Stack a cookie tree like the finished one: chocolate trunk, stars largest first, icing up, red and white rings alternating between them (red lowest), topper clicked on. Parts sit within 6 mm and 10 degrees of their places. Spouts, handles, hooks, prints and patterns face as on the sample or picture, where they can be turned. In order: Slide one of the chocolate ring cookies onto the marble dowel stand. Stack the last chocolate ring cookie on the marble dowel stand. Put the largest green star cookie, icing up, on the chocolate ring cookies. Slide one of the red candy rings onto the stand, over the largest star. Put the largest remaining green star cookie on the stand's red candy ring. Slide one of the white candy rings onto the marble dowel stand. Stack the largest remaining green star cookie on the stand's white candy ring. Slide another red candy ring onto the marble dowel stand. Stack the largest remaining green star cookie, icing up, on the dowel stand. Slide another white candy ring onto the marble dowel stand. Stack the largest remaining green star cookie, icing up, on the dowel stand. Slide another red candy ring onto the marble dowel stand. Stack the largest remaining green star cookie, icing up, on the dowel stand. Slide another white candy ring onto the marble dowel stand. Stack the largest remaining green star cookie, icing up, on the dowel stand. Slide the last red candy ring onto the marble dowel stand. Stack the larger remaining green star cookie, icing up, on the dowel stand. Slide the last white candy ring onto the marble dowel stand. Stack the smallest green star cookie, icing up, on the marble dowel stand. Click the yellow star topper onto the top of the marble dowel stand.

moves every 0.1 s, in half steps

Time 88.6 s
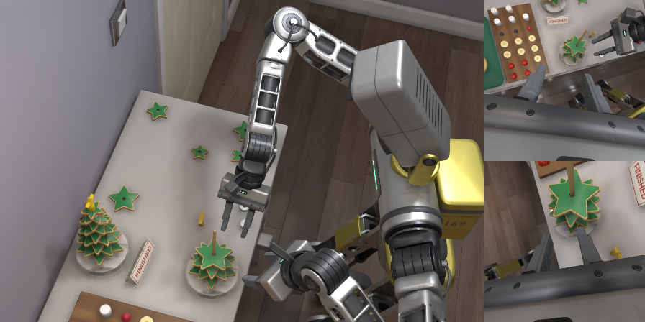C557 R521865435481582446406500534038e545792530 L528807386457582538566500575055e598799323

R520554580e521516563
R511562575e516530556
R516570556
R518562533
R514548522
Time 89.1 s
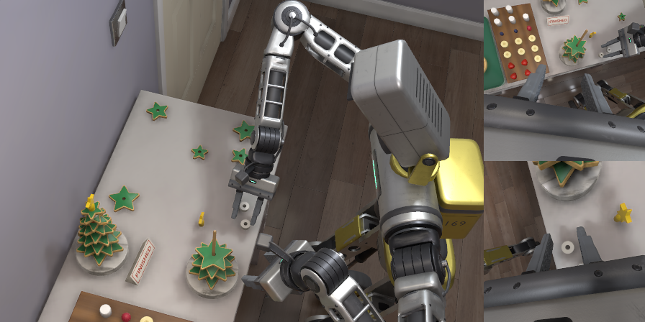C557 R526881451481582446406500534038e549800543 L528807385457582538566500575055e598799323

R508526511
R503508504
hold
hold
R498516500500500500497
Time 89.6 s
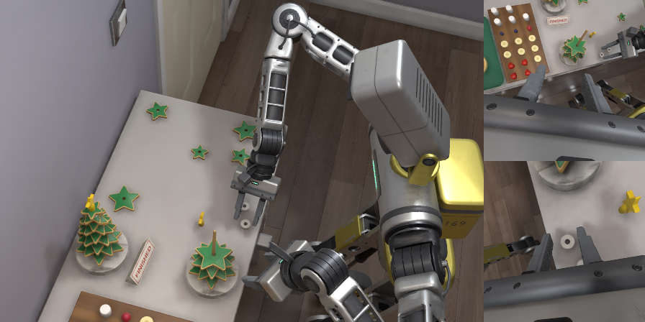C557 R528885453481582446406500534037e549803544 L528807385457582538566500575055e598799323

R498532500500500500496
R500536500e490524492
R500530500500500500497e493520493
R500518500
R500506500500500500497
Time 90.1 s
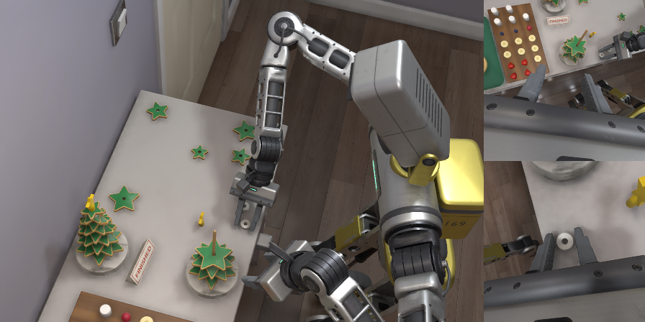C557 R527892453481582446406500534028e547809543 L528807385457582538566500575055e598799323

hold
R500500500500500500497
hold
R500500500500500500497
hold
hold
R500500500500500500496
R500500500500500500509
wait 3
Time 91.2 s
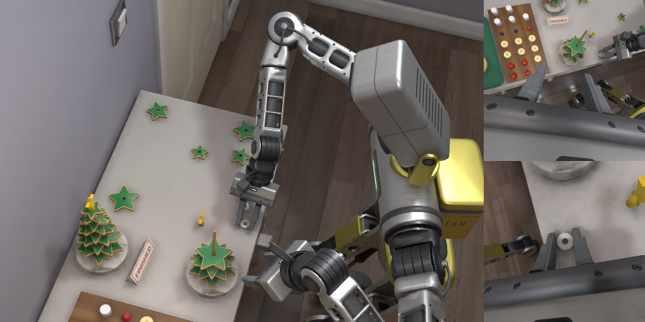C557 R527892453481582446406500534024e547809543 L528807385457582538566500575055e598799323

hold
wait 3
R500480498e505494507
R499454496e510484510
R494428487
R485412474
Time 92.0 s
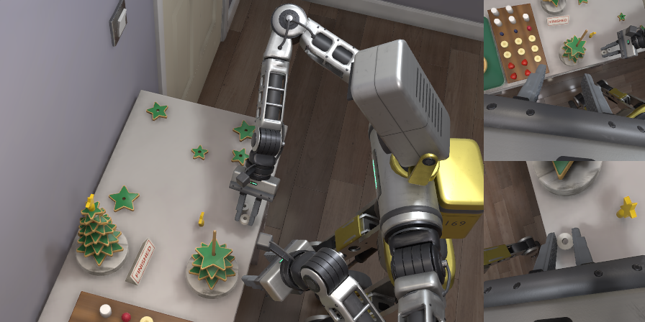C557 R526880451481582446406500534024e548804544 L528806386457582538566500575055e598799323

R479408463
R476406460
R474406458
R474408456
R473408454e498464466
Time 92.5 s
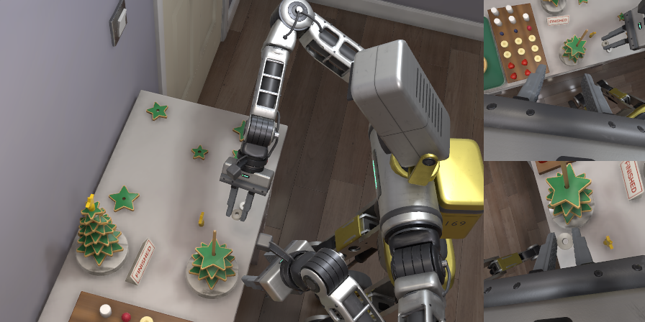C557 R520855440481582446406500534024e549792537 L528807386457582538566500575055e598799323

R473408454
R473408454
R471414450
R465426441
R464446433
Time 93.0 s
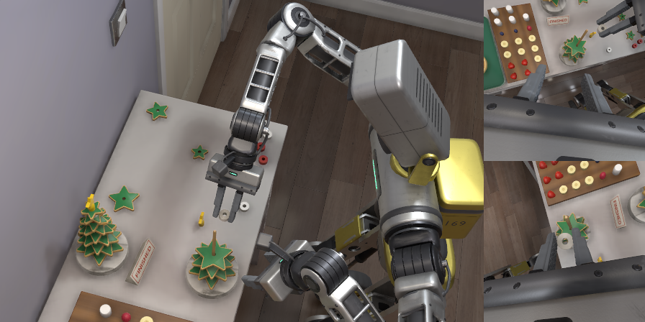C557 R511832425481582446406500533024e547785525 L528807386457582538566500575055e598799323

R470482444
R478510465
R487514484
hold
hold
hold
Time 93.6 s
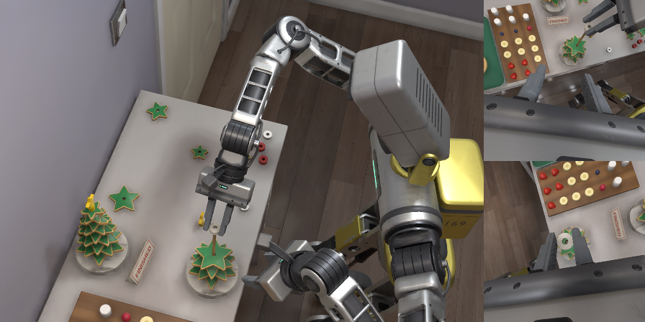C557 R508833418481582446406500534024e544786515 L528807385457582538566500575055e598799323

R500512502
R500524502
R500534502
R500544500
R500564500
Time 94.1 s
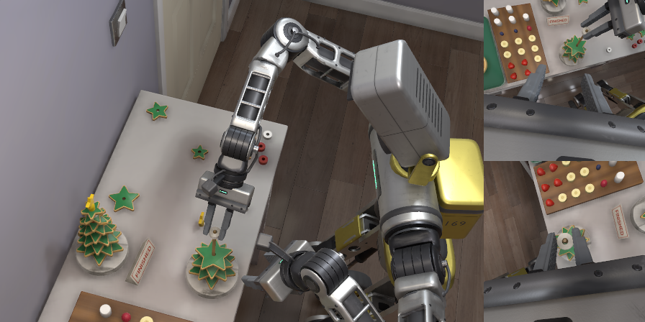C557 R508840419481582446406500534024e543789516 L528807385457582538566500575055e598799323

R500582500e491522496
R500588500
R500582500
R500562500
R500540500
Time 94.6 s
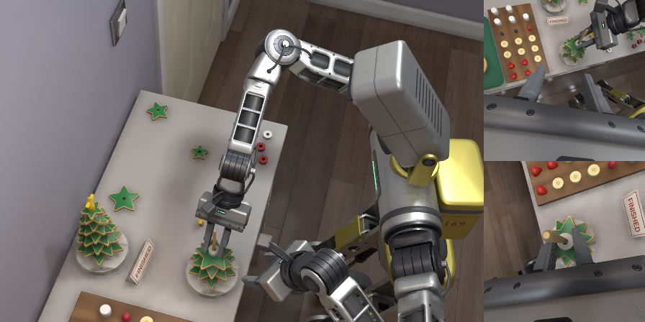C557 R507861419481582446406500534024e540796514 L528807385457582538566500575055e598799323

R500520500
hold
hold
R500500500500500502540
R500500500500500502540
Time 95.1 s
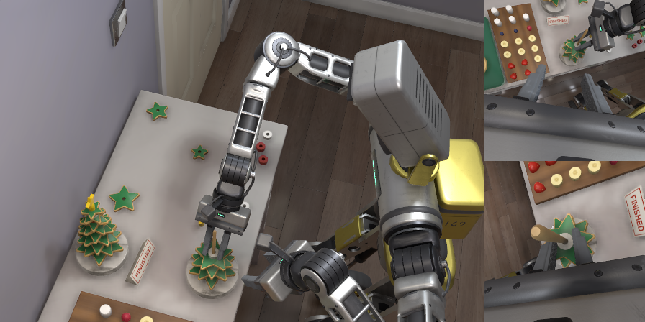C557 R507864419481582446406500534026e540797514 L528807385457582538566500575055e598799323

R500500500500500500540
R500498500500500500524
hold
R500500500
R500498502
